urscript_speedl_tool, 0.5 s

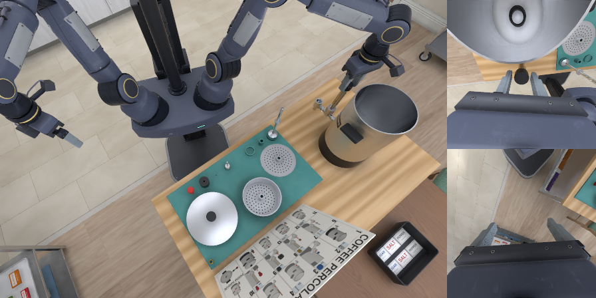R -513 579 304, 0 100 0, 91 0 -41, 110. L 411 608 502, 0 100 0, -92 0 -38, 40. Base. Camera 872, -3 91 40, 100 3 0

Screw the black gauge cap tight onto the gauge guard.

speedl(in_tool([0.000, 0.000, 0.000, 0.00, 0.00, 0.00]), a=5) # right
rq_move(0) # right
speedl(in_tool([0.000, 0.000, -0.001, 0.00, 0.00, -0.02]), a=5) # left
rq_move(255) # left
set_base([0.000, 0.000, 0.000])
